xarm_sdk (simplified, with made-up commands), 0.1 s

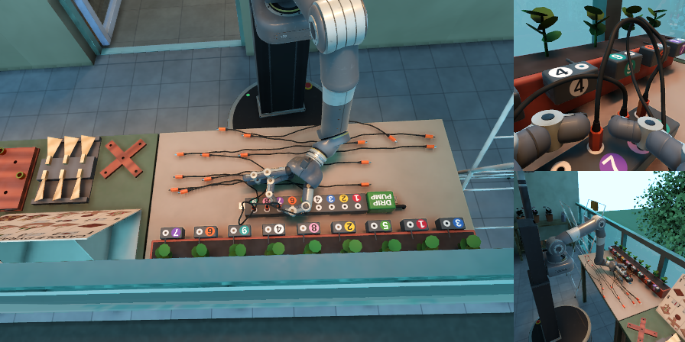R 650 -131 60, 66 -72 -20, -74 -67 0, 15, tips 0 -21 158, 30 125 157, 0 18 160, -30 126 156. Base. Camera 961 -172 1009, -42 0 -91, 13 99 -7
arm.set_servo_cartesian([650.2, -130.5, 60.2, -179.9, -78.4, -47.8])
arm.set_gripper_position(85)
arm.move_thumb(0.0, -20.5, 157.6)
arm.move_index(30.3, 125.0, 156.5)
arm.move_middle(0.0, 18.0, 160.2)
arm.move_ring(-30.3, 126.1, 155.7)
base.move(0.0, 0.0, 0.0)

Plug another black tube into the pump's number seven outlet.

arm.set_servo_cartesian([650.8, -131.1, 61.0, -179.8, -78.1, -47.9])
arm.set_gripper_position(84)
arm.move_thumb(0.0, -20.4, 157.7)
arm.move_index(30.3, 124.8, 156.4)
arm.move_middle(0.0, 17.5, 160.0)
arm.move_ring(-30.3, 125.0, 156.8)
